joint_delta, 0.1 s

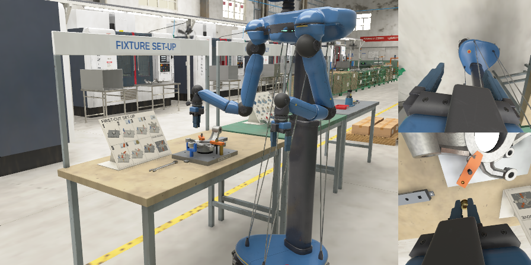R joints 44 4 112 0 -113 -160, 348 -472 1014, 3 -3 -100, 89 45 1, 16. L joints 4 -31 141 0 -110 -4, 235 226 1013, 0 0 -100, 0 -100 0, 94. Torso joints 828. Base. Camera 1338 1571 1432, -43 -88 -20, -90 44 -1

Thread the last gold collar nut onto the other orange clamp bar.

R452462525501493448484 L500500500500500501500 B500500500
